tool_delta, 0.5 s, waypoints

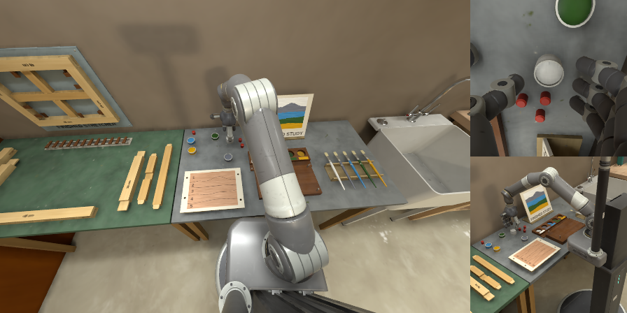R -34 701 679, 0 100 0, -8 0 100, 65, tips 0 -45 176, 30 43 178, 0 43 178, -30 43 178. Base. Camera 777, 0 81 58, 100 0 0

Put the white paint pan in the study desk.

R500501536500500500479t500513500i500487500m500487500r500487500 B500500500
